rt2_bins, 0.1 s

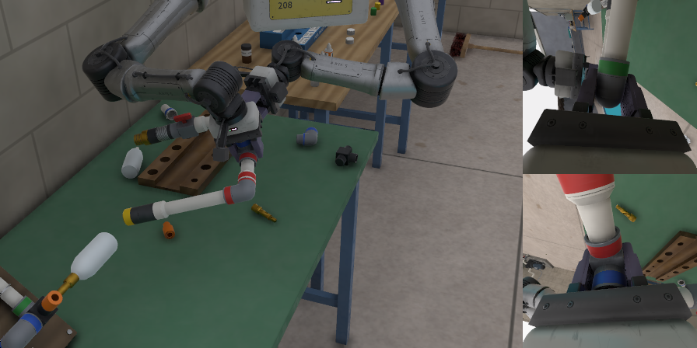R 488 -215 1053, -18 33 -93, -24 -93 -28, 34. L 377 -201 1081, 69 -63 -37, -19 33 -92, 34. Base. Camera 1644 -344 1730, -84 11 -53, 15 99 -3

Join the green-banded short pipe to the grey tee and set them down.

0 126 128 129 128 128 128 252 130 128 127 128 128 128 255 128 128 128
